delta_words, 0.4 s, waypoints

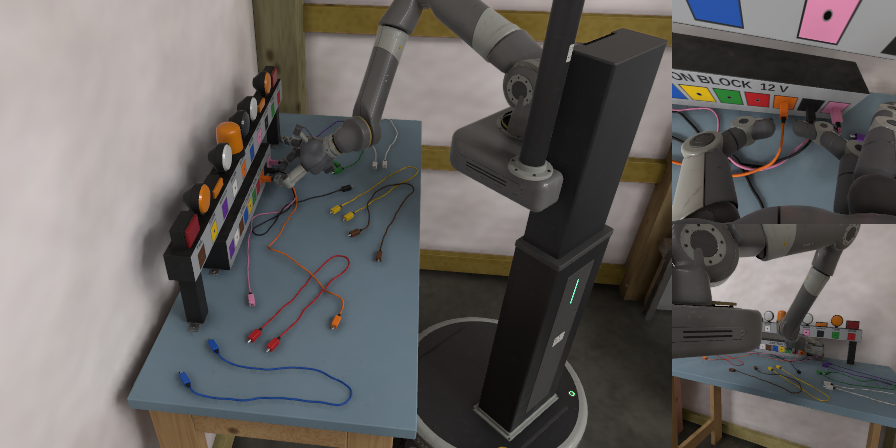R -163 861 1393, -82 55 16, 13 -11 99, 21, tips 0 -23 158, 30 122 160, 0 21 160, -30 124 157. Base. Camera 1778, 0 60 80, 100 0 0

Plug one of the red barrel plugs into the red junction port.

R right 35 up 9 near 140 tipaway 1 ccw 17 tipright 6 close 1t500500500i500503497m500501500r500501500 B500500500
